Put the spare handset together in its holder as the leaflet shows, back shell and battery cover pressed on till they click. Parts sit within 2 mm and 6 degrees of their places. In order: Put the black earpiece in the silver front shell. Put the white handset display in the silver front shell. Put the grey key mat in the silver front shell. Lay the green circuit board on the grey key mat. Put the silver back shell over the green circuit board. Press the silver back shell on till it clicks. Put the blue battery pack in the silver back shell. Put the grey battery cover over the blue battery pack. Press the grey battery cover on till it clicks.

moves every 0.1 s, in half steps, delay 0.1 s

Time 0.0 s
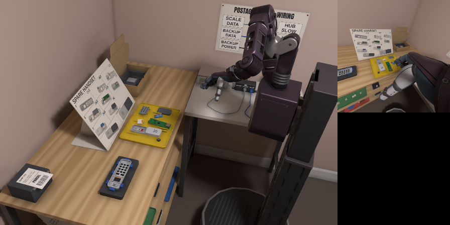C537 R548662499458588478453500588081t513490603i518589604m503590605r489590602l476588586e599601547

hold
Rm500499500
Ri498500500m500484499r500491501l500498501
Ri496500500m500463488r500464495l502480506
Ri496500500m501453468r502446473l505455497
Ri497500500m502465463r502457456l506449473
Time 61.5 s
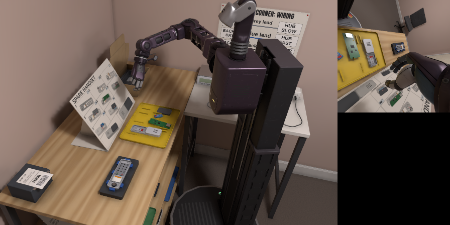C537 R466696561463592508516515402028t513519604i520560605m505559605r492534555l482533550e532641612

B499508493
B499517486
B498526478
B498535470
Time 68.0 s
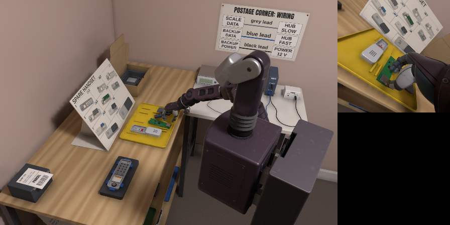C537 R509738549490599503405490530028t513519604i520560605m505559605r492534555l482533550e578662504

hold
R500496498
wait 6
R500518498502500500500
R498538499
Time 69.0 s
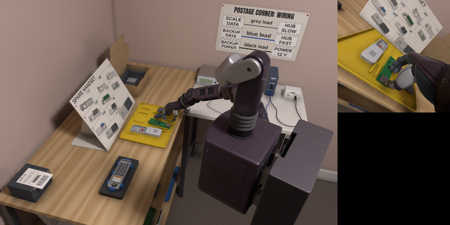C537 R509738550490599503405490530028t513519604i520560605m505559605r492534555l482533550e577663504

R495542497e477532491
R495534497e479526491
R498522499e484518494
R500514498
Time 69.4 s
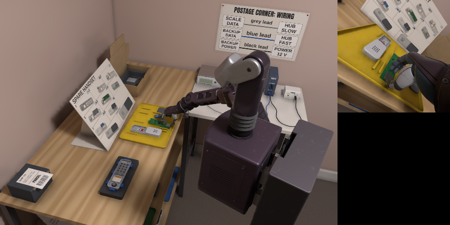C537 R508746550490599503405490530028t513519604i520560605m505559605r492534555l482533550e573668503

R500506498
hold
Rm500501500
Rt500505500i500496500m500496500
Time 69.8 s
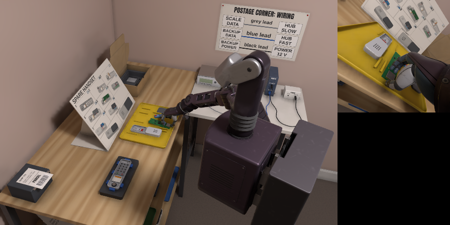C537 R508746550490599503405489530028t513519604i520560605m505559605r492534555l482533550e573669502

hold
Rm500496500
Ri500496500m500496500
Rt500499500i500496500m500496500
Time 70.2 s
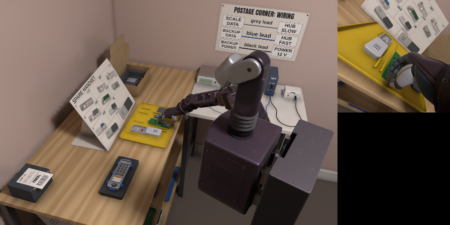C537 R508746550490599503405489530020t513523605i520556605m505554605r492534555l482533550e573669502

Ri500496500m500496500
Rt500501500i499500500m500501500
Rt501509498i499498499m500497499
Rt501517495i499495498m500494497r500500498l500500498
Rt502521493i499491497m499490496l501500498
Rr500500497
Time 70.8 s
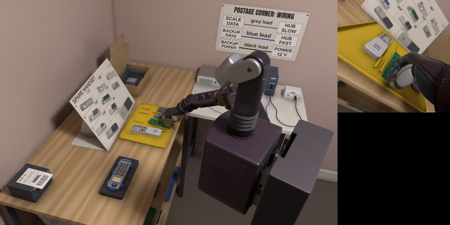C537 R508746550490599503405489530015t513525604i519553604m505553605r492534553l482533548e573669502

Rl501501498
Rm500490496r500500498
Rr500500498l500500498
Rr500500498l500500498
hold
R499490496t501518494r500500498l500500498
R501472498
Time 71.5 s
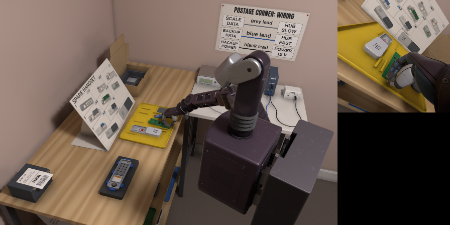C537 R508746550490599503405490530015t513525604i519553604m505552605r492534550l482534545e573669502

R506444499502500501500
R514418498504502501500r500501499l500501499
R518400499504506501500
R523392502504508501500
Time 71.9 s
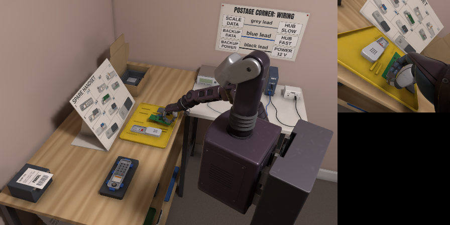C537 R511733550490599506406488531015t513525604i519553604m505552605r492534548l482535543e581657505

R524392504507510502500e549422506
R523390511509512502500r499501499
R521392517511514503500
R519394528514518505500
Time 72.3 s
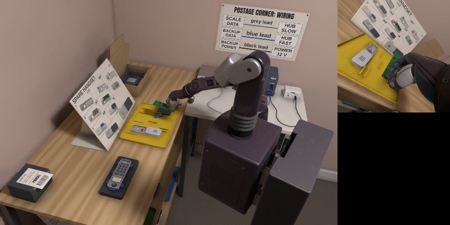C537 R515712553489599513408485537015t513525604i519553604m505552605r491535547l482535543e591644505

R515412544516522506500
R507440562518524508500
R497478577521526509500
R487514588521526509500
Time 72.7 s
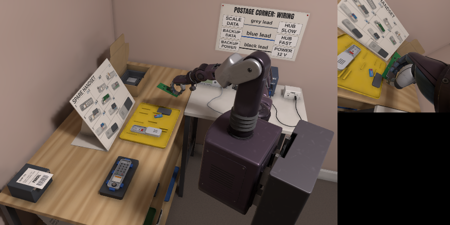C537 R517699563487596524415477547015t513525604i519553604m505552605r491535547l482535543e593641505

R481536581519524510500
R480546569517518508500
R485538547512512507500
R493522522
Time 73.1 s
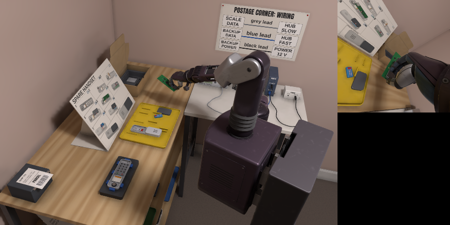C537 R514706578486592536424467555015t513525604i519553604m505552605r491535547l482535543e582647507

hold
hold
hold
hold
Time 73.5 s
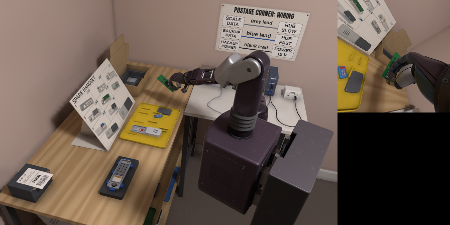C537 R514708580485591538425465556015t513525604i519553604m505552605r491535547l482535543e581649507

hold
hold
R499500494
hold
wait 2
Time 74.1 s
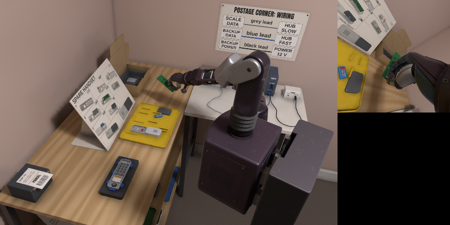C537 R513708580485591538425465556015t513525604i519553604m505552605r491535547l482535543e581649507

B500503499
B499511496
B498523492
B496535488
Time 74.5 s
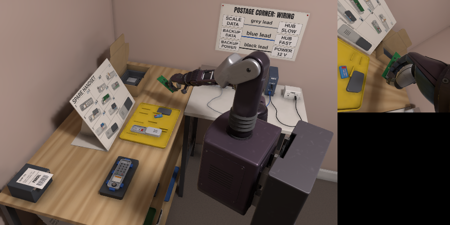C537 R514709577486591538426465557015t513525604i519553604m505552605r491535547l482535543e580649503

B496546484
B495554481
R500498494 B495560478
Rt500518493i500493498r500501500 B494564477
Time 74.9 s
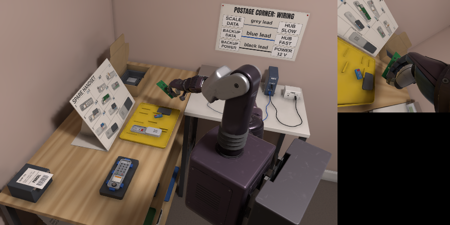C537 R513708559488591539429465561015t513525604i519553604m505552605r491535547l482535543e575649482

B494566477
B494565477
B495562478
B496556480
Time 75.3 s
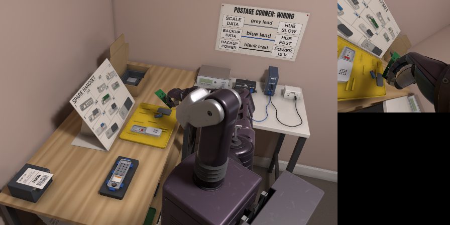C537 R511708538491591540433465565015t512525604i520553604m505553605r491536547l482535543e567649457

B496548483
B496538487
B497526491
B499514495
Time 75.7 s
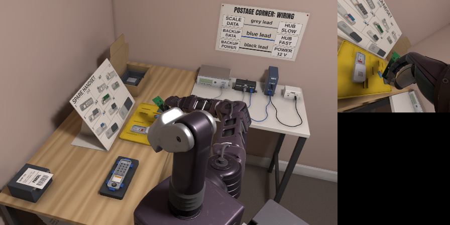C537 R508708525492591540436465568015t512525604i520553604m505553605r491536547l482535543e562649442

B501507497
B504510496
B509520492
B514532488
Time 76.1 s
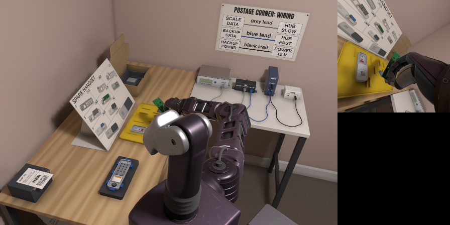C537 R508708524492591540437465569015t512525604i520553604m505553605r491536547l482535543e558649439

B518542485
B522549482
Rt502518494m499489495 B525556479
B526559478
